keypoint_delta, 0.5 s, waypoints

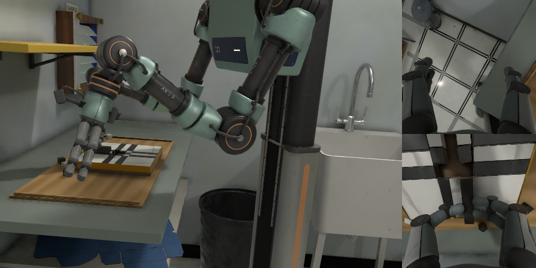R -336 345 1221, 1 100 0, -4 0 -100, 14, tips 0 -17 130, 12 14 131, -12 14 131. L -235 235 691, -28 92 -27, -36 16 92, 126, tips 0 75 145, 12 -74 147, -12 -74 147. Base. Camera 410, 1 22 97, 100 -6 0

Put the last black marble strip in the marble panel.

R499505500500500487502500514t500511493i500491495m500491495 L500500501501500499501500499 B500500500
